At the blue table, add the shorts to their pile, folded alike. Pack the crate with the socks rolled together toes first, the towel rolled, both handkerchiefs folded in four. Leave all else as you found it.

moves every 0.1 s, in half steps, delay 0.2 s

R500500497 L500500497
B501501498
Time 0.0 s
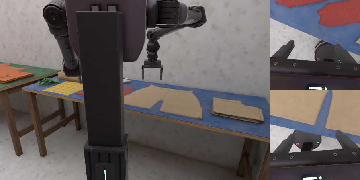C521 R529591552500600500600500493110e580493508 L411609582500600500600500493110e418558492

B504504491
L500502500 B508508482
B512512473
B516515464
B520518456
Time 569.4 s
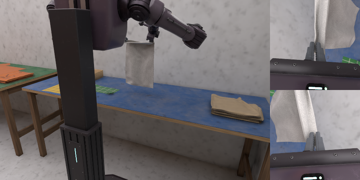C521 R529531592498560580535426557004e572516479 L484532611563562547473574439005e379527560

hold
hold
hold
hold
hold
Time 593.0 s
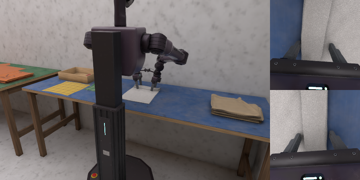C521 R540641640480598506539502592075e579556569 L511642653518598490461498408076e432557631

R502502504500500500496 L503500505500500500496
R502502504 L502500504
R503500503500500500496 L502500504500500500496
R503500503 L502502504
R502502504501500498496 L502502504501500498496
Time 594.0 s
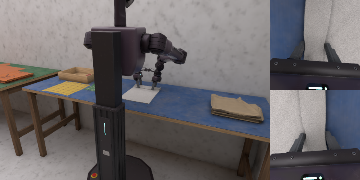C521 R542641643480598506539502592055e577555571 L512641656519598490461498408056e435556631

R498500499500500500496 L500500500500500500496
hold
R501502498500500500496 L500502497500500500496
R501500498500500500506 L500500497500500500506
R498494499497500503500 L498494499496500499500
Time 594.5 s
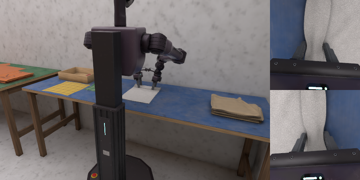C521 R542641644480598506539502592043e577555572 L512641657518598490461498408044e436556631

R498488499494500508506 L500488500488500498506
R502486501491500511500 L502486501484500500500
R502486504490500512500e480480525 L502486504484500500496e534478502
R501492506490502512496e473478530 L503490505486500499496e537478502
R502496507491502511500e467482530 L502496507487500500500e544482497
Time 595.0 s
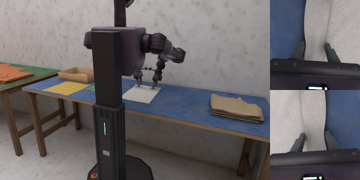C521 R542639644474597501539510592050e574553575 L512639657519596481461490409054e441553632

R504502508491500511496 L504502508486498499496
R505502509494500511500 L504502511487498497500
R502500507498502506496 L502500507494498498496
L500500500500500500496
R500500497500500500496 L498500496500500500496
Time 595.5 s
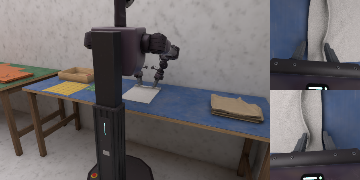C521 R543638647464593494538521590037e564550582 L513638660520593469461479410041e452550630

L500500497
R500500497500500500497 L498500499500500500496
hold
L498500496500500500496
L498502496500500500496
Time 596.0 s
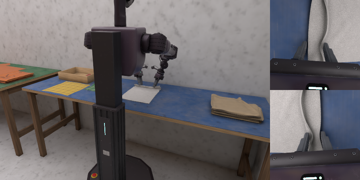C521 R544638648464593494539521590030e564549582 L514638660521593469461479410037e453550630

hold
R498502496 L500500497501500498496
L500500497501500498497
L497500497500500500496
hold
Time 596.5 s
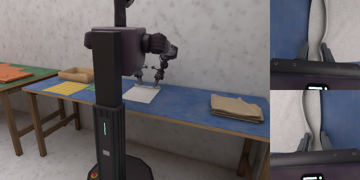C521 R544638647464593494539521590030e564550582 L514638660521593470461479410038e452550630

L500500497500500500497
hold
hold
hold
hold
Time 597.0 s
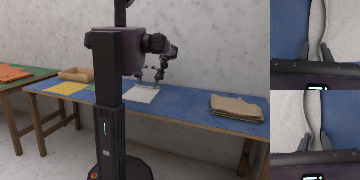C521 R544638647464593494539521590030e564550582 L514638660521593469461479410034e453550630

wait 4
L498502496
hold
L498500496
hold
L498500496
R498500496500500500512 L498500496502500501511
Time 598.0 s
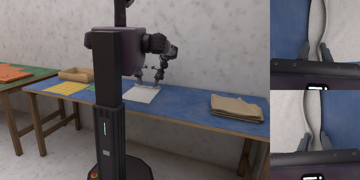C521 R543638647464593494539521590030e564550582 L514638660521593469461479410031e452550630

R498500493501500498500 L496502492
R496500489503500497523e527496486 L495500491504500501523e471496510
R496500489504500495500e531494484 L493500489506500499500e464494512
R495500488504500495526e524496486 L495500488506500499526e470496509
R495502488504500495500e520498488 L495500488506500499500e475500508
